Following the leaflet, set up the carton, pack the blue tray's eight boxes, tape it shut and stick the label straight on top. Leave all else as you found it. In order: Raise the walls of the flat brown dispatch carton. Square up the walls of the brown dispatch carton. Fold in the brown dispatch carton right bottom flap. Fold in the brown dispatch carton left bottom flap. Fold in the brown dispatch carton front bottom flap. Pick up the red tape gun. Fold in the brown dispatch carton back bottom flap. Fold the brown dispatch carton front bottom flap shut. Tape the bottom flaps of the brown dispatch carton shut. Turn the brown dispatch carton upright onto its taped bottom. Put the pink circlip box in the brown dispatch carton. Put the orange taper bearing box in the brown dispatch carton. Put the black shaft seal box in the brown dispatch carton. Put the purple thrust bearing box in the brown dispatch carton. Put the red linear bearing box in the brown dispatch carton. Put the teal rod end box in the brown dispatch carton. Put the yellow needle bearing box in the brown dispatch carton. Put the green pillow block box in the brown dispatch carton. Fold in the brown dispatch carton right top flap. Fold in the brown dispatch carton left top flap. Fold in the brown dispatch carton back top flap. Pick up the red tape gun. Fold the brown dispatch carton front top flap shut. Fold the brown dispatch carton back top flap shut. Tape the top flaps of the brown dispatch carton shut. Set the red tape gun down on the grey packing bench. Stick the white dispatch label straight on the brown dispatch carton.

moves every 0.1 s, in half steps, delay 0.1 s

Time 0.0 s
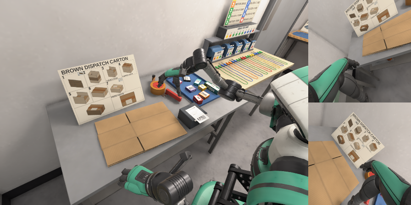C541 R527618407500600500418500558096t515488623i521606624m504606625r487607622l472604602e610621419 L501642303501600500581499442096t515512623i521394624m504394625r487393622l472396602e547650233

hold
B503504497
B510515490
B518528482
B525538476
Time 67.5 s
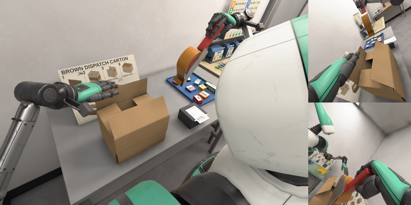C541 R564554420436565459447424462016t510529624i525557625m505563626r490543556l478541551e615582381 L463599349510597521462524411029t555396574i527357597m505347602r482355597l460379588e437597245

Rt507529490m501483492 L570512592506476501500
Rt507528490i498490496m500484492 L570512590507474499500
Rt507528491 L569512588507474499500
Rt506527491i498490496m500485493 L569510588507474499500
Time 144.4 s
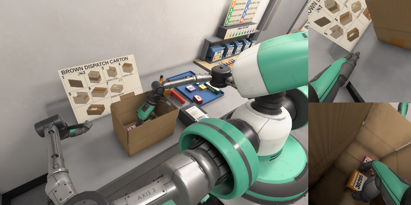C541 R504667390522597505419521445053t515512624i523580625m506580625r490543556l478542551e592604424 L429654343505597476521476405030t555396574i527356597m505347602r483355597l461377585e479589264

R501498502t501516498i500492499m500492498
Rt500506500i500497500m500497500
Rt500499500i500501500m500501500
Rt500499500i500501500m500501500
Rt500499500i500502500m500502500
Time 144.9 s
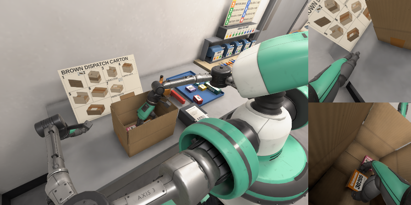C541 R504667390522598505419521445055t514511624i524581626m507581626r490543556l478542551e593604424 L429654343505597476521476405030t555396574i527356597m505347602r483355597l461377585e479589264

Rt500498500i500502500m500502500
Rt500495500i500506500m500505500r500499501l500499501
Rt501493500i500508500m500508500r500498504l500500503
Rm500506500l500498505
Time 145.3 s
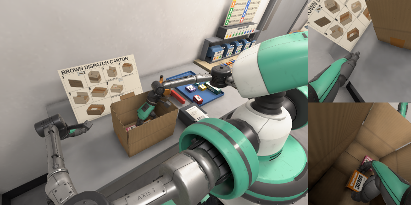C541 R504667390522598505419521445061t514508624i524584626m507584626r490542556l478542551e593604424 L429654343505597476521476405030t555396574i527356597m505347602r483355597l461377585e479589264

Rr500499507l500499503
R500490500m500502500l501498504
R500444500r500500504
R500392500t500501500r500500502l501499503
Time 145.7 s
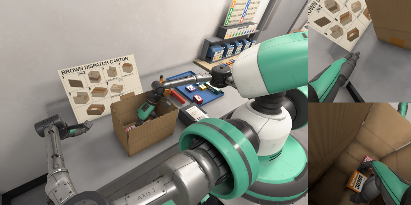C541 R504666390522597505419521445073t515503624i524590626m507590626r490540564l478540556e593604424 L429654343505597476521476405030t555396574i527356597m505347602r483355597l461377585e479589264

R500364500e501434507
R500360500r500500501e497430502
R498360501l500500501e495434497
R501364504500502500500t500497500i500503500m500503500e495440494
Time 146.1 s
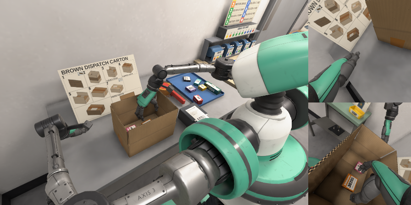C541 R504641390521598506419521445073t515503624i524590626m507591626r490540566l479539559e593592426 L429654342505597476521476405030t555396574i527356597m505347602r483355597l461377585e479589264

R514376524500508500500t500495500i500505500m500504500e511446501
R531396552497514500500e534456514
R548436587497524500500e562476530
R561474610498532501500e582496540
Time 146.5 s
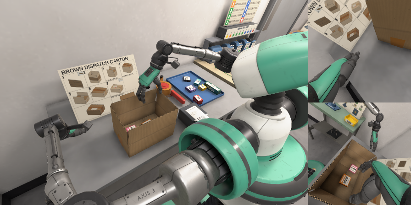C541 R508613397521598503415520451081t515499624i524595626m507595626r490540566l479539560e599580428 L429654342505597476521476405030t555396574i527356597m505347602r483355597l461377585e479589264

R568496622498536501500e592506539
R569502624497536502500e594506533
R568510619498542504500e592512527
R568518619500548503500e592516519
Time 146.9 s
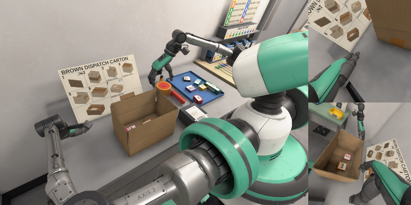C541 R520612419519598497406518471082t515498624i524595626m507595626r490540566l479539560e614581434 L429654343505597476521476405030t555396574i527356597m505347602r483355597l461377585e479589264

R567528618501554504500e591516512
R567536615501560504500
R567542615502564506500
R566544613504564505500
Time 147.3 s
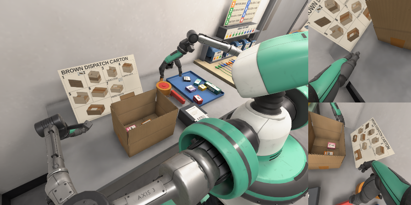C541 R534618444514599491401514509082t515498624i524595626m507595626r490540566l479539560e633584437 L429654343505597476521476405030t555396574i527356597m505347602r483355597l461377585e479588264

R566542613504564505500
R566542613505564506500e555510492
R568544612503566508500e545508493
R568542612503566508500e535510493
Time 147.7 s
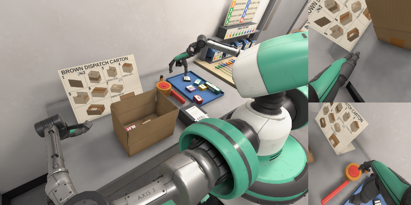C541 R549628471503599488419509558082t515498624i524595626m507595626r490540566l479539560e649588436 L429654343505597476521476405030t555396574i527356597m505347602r483355597l461377585e479589264

R566542613504564505500e523512494
R566544613504564505500e510512497
R563544613505566506500e500512500
R564546610505564506500e490512503
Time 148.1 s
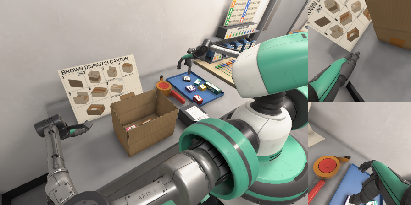C541 R561636491495599490449506586082t515498624i524595626m507595626r490540566l479539560e652590435 L429654343505597476521476405030t555396574i527356597m505347602r483355597l461377585e479589264

R562558604504560505500e479518506
R553568593504552505500
R536566566504534502500
R517552535503518500500
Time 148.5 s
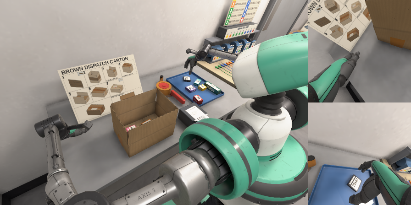C541 R574648513487599495489503599082t515498624i524595626m507595626r490540566l479539560e649594436 L429654342505597476521476405030t555396574i527356597m505347602r483355597l461377585e479589264

R507530512
hold
hold
hold
